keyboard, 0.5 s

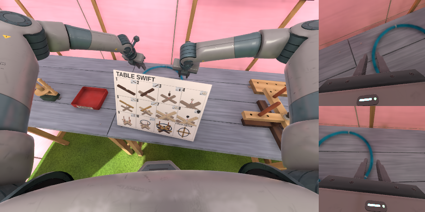R 156 483 562, 13 86 49, 96 0 -26, 34. L -127 511 682, 19 86 46, 92 0 -38, 34. Base. Camera 579, 0 83 56, 100 0 0

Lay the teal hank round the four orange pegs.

R> f19 w1 k1 e4
